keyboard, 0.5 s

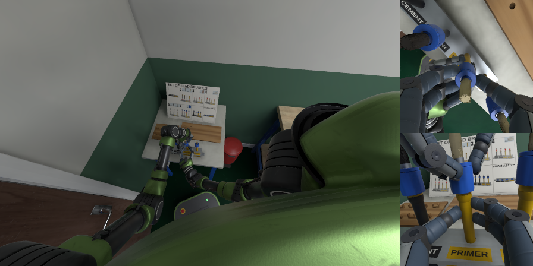R -92 872 385, 0 0 100, 100 0 0, 9, tips 0 -13 145, 12 12 146, -12 13 146. L -93 812 391, 1 100 1, 80 -1 60, 18, tips 0 19 143, 12 -17 145, -12 -15 144. Base. Head -22 60. Camera 963, 0 87 50, 100 0 0

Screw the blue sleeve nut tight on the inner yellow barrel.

R> x9 L> d2 f1 w3 q15 z15 thumb 0 23 10 index 0 -20 7 middle 0 -20 6
